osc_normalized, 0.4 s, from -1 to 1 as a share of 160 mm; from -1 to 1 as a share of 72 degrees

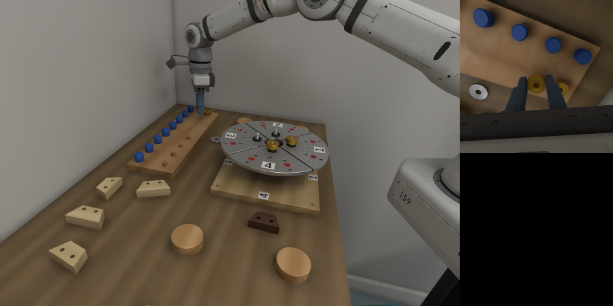R 582 -508 58, 0 0 -100, 11 -99 0, 27. Base. Camera 575 338 388, -10 -86 -51, -99 9 6

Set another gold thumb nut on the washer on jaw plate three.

[-0.186, 0.407, 0.243, 0.000, 0.000, 0.000, 1.00, 0.000, 0.000, 0.000]
